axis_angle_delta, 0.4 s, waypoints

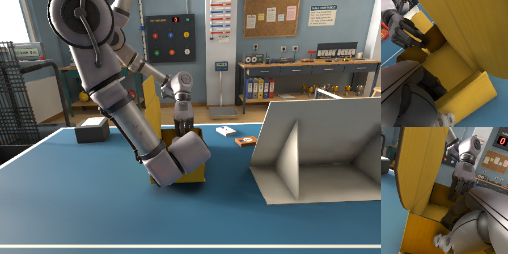R 30 -119 55, -20 45 -87, 34 86 37, 6, tips 19 43 124, 21 56 123, 5 71 125, -11 40 66, -27 38 59. L 103 106 51, 3 5 -100, 24 97 6, 9, tips 15 -36 123, 22 -61 125, 5 -60 124, -12 -41 60, -27 -38 55. Base. Camera -50 -731 401, 21 91 -35, 97 -24 -4

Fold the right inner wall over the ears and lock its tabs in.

right position: 0.0 0.0 -0.6; rotation: 0.15 0.99 0.00 1.1; gripper: 0.0; thumb: 0.2 1.4 -0.6; index: -0.1 -1.3 -0.6; middle: 0.0 0.0 0.0; ring: 0.0 0.0 0.0; little: 0.0 0.0 0.1
left position: 0.0 0.1 -0.2; rotation: 1.00 -0.07 0.00 2.7; gripper: 0.1; thumb: 0.2 -2.1 -0.8; index: -0.1 1.0 -0.3; middle: 0.0 1.0 -0.4; ring: 0.0 0.0 -0.1; little: 0.0 0.0 -0.1
